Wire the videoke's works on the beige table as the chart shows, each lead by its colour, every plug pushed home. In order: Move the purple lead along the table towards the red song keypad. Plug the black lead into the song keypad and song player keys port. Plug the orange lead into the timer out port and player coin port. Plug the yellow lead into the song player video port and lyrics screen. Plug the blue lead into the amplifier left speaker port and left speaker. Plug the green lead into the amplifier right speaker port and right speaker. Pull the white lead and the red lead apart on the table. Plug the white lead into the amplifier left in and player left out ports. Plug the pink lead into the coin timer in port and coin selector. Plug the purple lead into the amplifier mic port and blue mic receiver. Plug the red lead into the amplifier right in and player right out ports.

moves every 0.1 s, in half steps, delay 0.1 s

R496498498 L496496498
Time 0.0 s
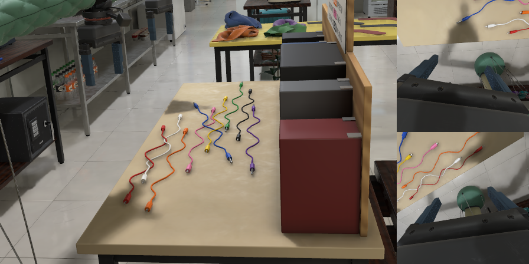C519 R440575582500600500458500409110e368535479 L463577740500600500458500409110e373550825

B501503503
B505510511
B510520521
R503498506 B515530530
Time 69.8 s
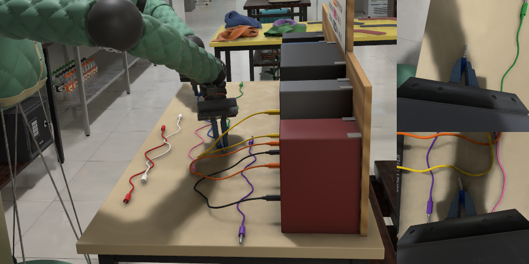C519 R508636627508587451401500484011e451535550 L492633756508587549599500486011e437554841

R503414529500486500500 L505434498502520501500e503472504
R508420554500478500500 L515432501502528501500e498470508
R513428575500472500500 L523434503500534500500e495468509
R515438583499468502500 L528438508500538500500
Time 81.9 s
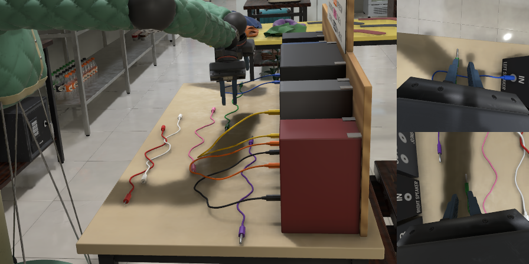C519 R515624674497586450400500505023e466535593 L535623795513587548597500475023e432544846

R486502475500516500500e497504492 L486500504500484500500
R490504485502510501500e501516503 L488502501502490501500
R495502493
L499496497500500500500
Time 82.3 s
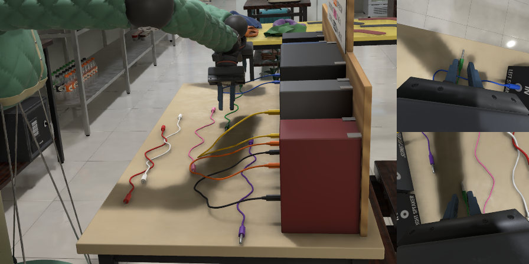C519 R513625669492587451401500515023e466533589 L532625796507586550599500485023e432546846

hold
hold
R496514498 L496514503
R497532496 L495532504
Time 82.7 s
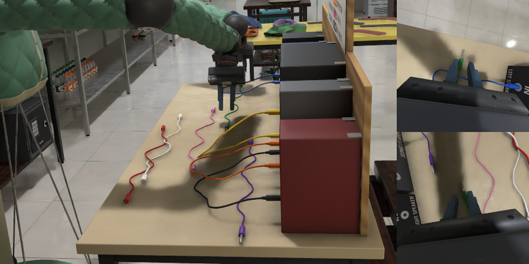C519 R513626669492587451401500515023e466534588 L532626796508587549599500484023e432547846

R497552496 L498552504e515520485
R497560496 L500558500e519522481
R496548498 L498548499e519522481
R496528498 L496528500
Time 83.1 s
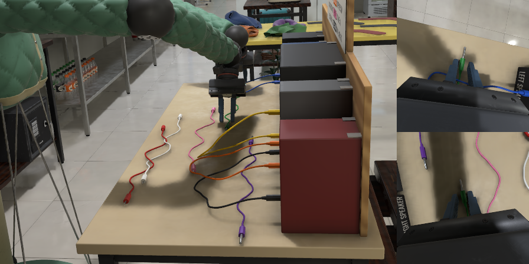C519 R513636669492587451401499515023e466539590 L533636797507586550599500485023e433549845

R496508498 L496506498
L496498498
hold
R498496499500498500477 L498496499500500500477
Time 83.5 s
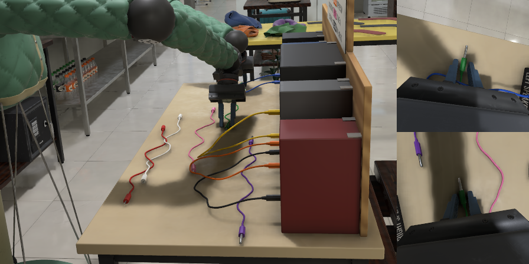C519 R513639669492587451401500515023e466541590 L532639797508587550599500484023e433551844

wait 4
R498498499
hold
hold
R497472501501498498500 L497472496500502500500
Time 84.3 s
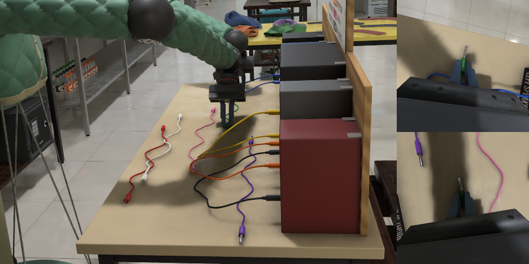C519 R513639669492587450401500514011e466541590 L532639797508587549599500484011e433551844

R496446503500494500500 L496444495500506500500
R486420506500488500500 L483420493501512498500
R470414509500480500500 L468412492501520498500e474472523
R452418518500470500500 L446418487500530500500e461468531
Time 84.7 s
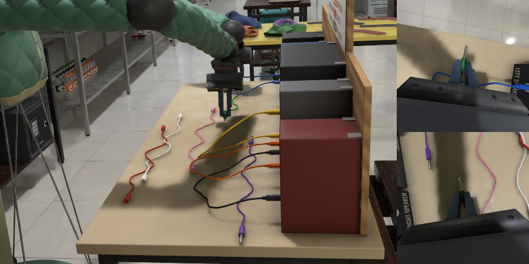C519 R510626670497587450400500506011e466532588 L529626796513586549597499476011e428546849

R436430523500464500500 L428428487500536500500
R427438527498460499500 L417436486500538500500
R430440526500460500500 L420440485499538502500
R440446525499460502500 L432446480501540503500
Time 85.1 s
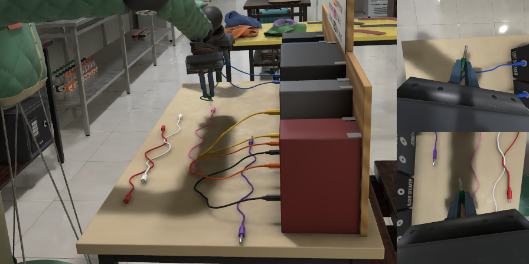C519 R498614675510586451402501482011e465524586 L516613793524586545589499454011e418541856

R453452520499460502500 L446452474502540501500
R473458517500460500500 L464456465500540500500
R490464511500460500500 L480462460500540500500
R512472504500460500500 L503472452500540500500
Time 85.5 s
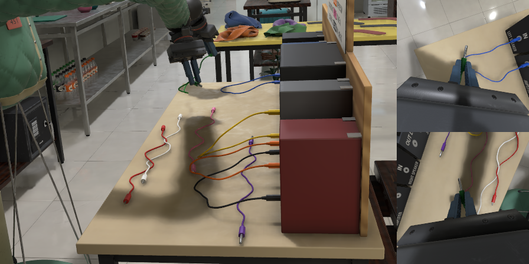C519 R491605679523586455411500455011e464515586 L506604788535586536572500431011e406538862

R528478499500460500500 L521480448500540500500
R543484496502458501500 L536484440500542500500e535496485
R551488493500458500500 L544486437500540500500
R556488493500460500500 L548486435500540500500
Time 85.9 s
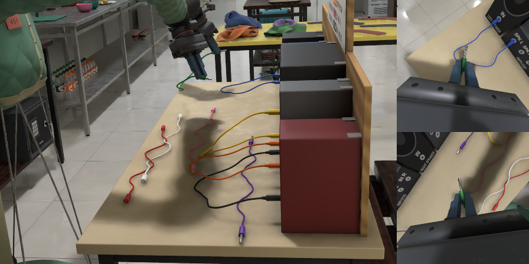C519 R499601679536587465430500428011e462509581 L513601775544586524547500411011e410537860

R554488492501460498500 L544488437500540500500
R556488493501458498500 L545488436498542499500
R553490494501460498500 L544490437498540499500
R554494492500462500500 L546496438498538499500
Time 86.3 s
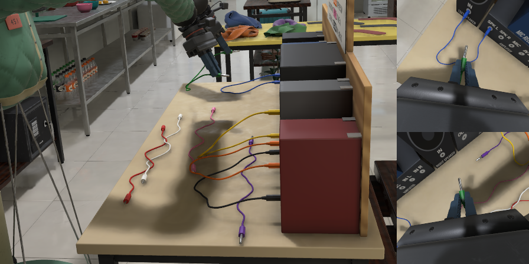C519 R509600678544586475451500413011e460508577 L521599764549587512523500403011e416537857

R555504490500464500500 L550504440500536500500
R556522489502470501500 L551520446500530500500e554510465
R559538483503474499500 L552536448500526500500e555512464
R559556479501480498500 L555556456501520498500e555524461
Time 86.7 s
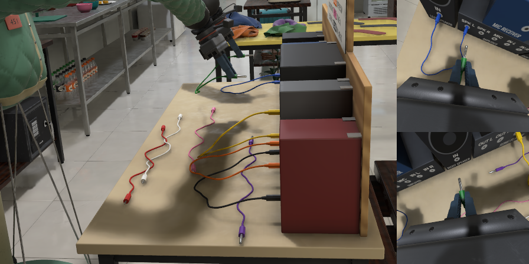C519 R521602676548587486472500404011e459509572 L532602753550587500499500400011e425538851

R560572477501484498500 L556570462501514498500e557532456
R560582477500488500500 L557582465498510499500e561536449
R555584477500490500500 L555582468498508499500e556540450
R544570480501494498500 L545570474500506500500e549536454
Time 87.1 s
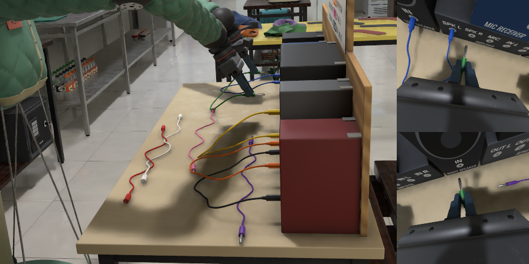C519 R534618672549587491483500401011e459518570 L545618745549587494489500401011e436543844

R531548485501496498500 L530546482501504498500e538526463
R515524490 L515522490
R505510496 L505510496
R501500498 L501502498
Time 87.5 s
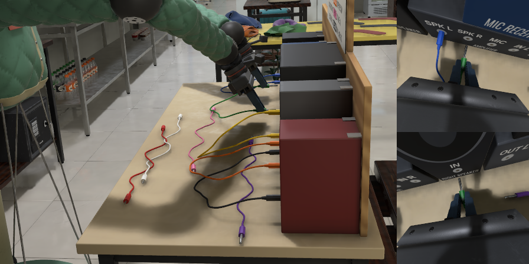C519 R540628669549587493486500401011e460526571 L551627742550586493487500401011e442548838

hold
hold
hold
R508498497 L506496497501502503500
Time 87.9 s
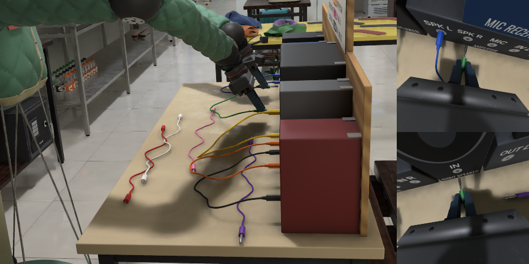C519 R541628669549587493486500401011e460526571 L551628741550586493487500401011e442548837

R515498497501498503500 L514494496500502504500
R521498495 L518494496
R521496495 L518496496
R521496495 L521496495
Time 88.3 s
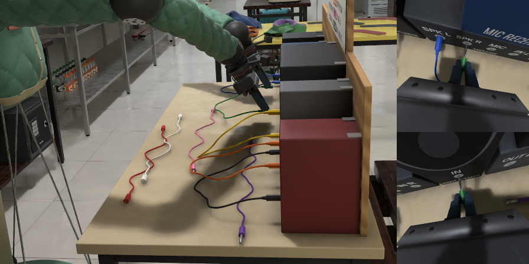C519 R544628669548587494487500401011e460526571 L554628741548588493486499401011e444548836

R521496495 L521496495
R521498495 L522496496
R518498496 L518496496
R518498496 L518496496
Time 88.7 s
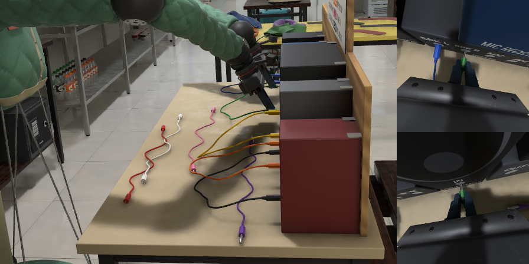C519 R548628668548587493486500401011e461527573 L558628741548588493486499401011e446548833

R514498496 L515496497
R515498497 L515496497
R518498496 L518496496
R522498496 L522498496
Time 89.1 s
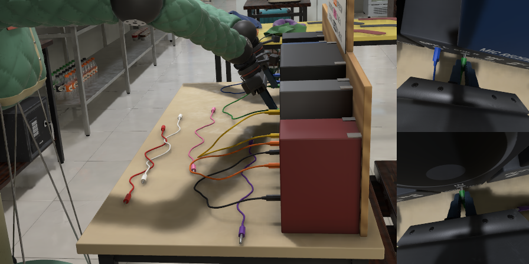C519 R550628668547588493486500401011e461528574 L560628740547588493486500401011e448549832

R521498495 L525496495
hold
L506496497501500498500
hold
hold
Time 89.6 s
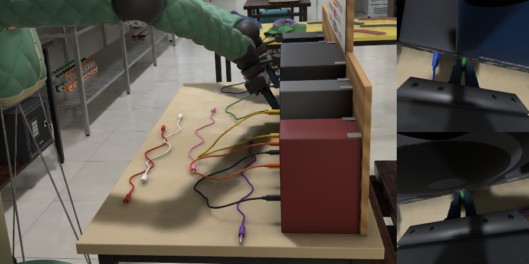C519 R552628668548588494487500401011e462528574 L562628740547588493486500401011e449549830

R501498498 L501496498
R496498498501500498512 L496496498499500497512e506500494
hold
L496496498
hold
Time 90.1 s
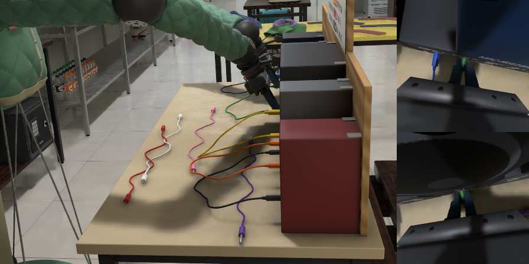C519 R552628667548587494486500401022e461528574 L563628740548588493486500401023e449548831

R493490501 L493492501
R484472501499502497500 L484474501
R472452497 L473456499499498497500
R459434479499508497500e491464482 L463452494500490496500
